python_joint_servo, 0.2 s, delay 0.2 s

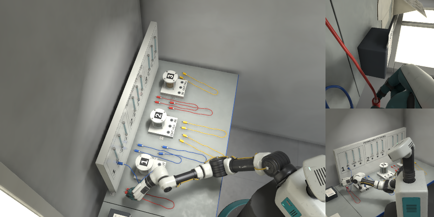R joints 26 33 73 39 -34 -74, 634 -524 81, 57 -58 -58, 74 67 5, 3, tips 14 34 125, 16 58 126, 7 45 62, -10 43 56, -22 42 50. Torso joints 312. Base. Camera 721 25 1762, -26 -46 -85, -86 51 -1
arm.servo_j([0.455, 0.573, 1.274, 0.686, -0.588, -1.298])
arm.gripper.move(0.003)
arm.move_thumb(0.014, 0.034, 0.125)
arm.move_index(0.016, 0.058, 0.126)
arm.move_middle(0.007, 0.045, 0.062)
arm.move_ring(-0.010, 0.043, 0.056)
arm.move_little(-0.022, 0.042, 0.050)
torso.move(0.312)
base.move(0.000, 0.000, 0.000)

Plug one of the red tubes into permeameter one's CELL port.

arm.servo_j([0.322, 0.591, 1.491, 0.327, -0.560, -0.717])
arm.gripper.move(0.000)
arm.move_thumb(0.016, 0.050, 0.120)
arm.move_index(0.019, 0.040, 0.120)
arm.move_middle(0.006, 0.045, 0.063)
arm.move_little(-0.021, 0.041, 0.051)
